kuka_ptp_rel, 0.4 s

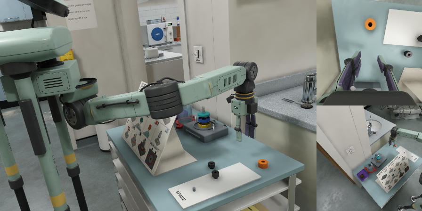R joints 50 101 -92 82 -78 89 -75, 803 -83 94, 0 0 -100, -95 -30 0, 45. Torso joints 609. Base. Camera 370 -918 547, 13 94 -32, 98 -18 -12

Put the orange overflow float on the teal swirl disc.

PTP_REL {A1 1.40, A2 -2.69, A3 -1.99, A4 -8.94, A5 -2.00, A6 -0.91, A7 -10.49}
